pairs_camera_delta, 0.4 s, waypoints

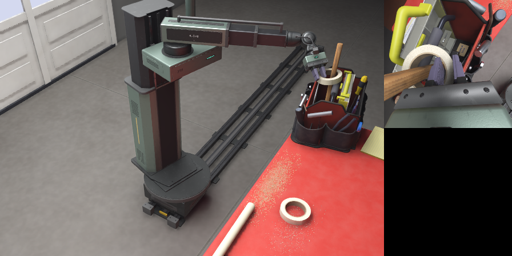R 585 -233 1876, 24 95 -20, -97 24 -2, 22. Base. Camera 1233, -1 -78 -62

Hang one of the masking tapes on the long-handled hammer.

position x=+0 y=+0 z=+0 rotation rx=-0.1 ry=-0.1 rz=+0.1 grip=+12 | base forward=+0 left=+0 turn_left=+0.0
